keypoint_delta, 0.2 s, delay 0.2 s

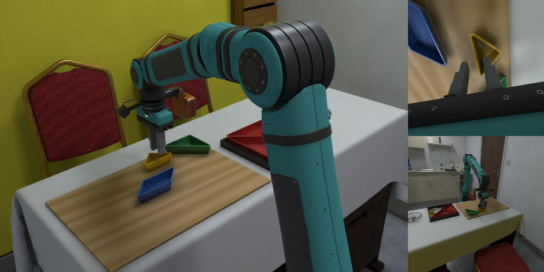R -156 594 1088, 0 100 0, -65 0 76, 26. Camera 672, -2 46 89, 100 4 0

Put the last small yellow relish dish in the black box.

R500533500
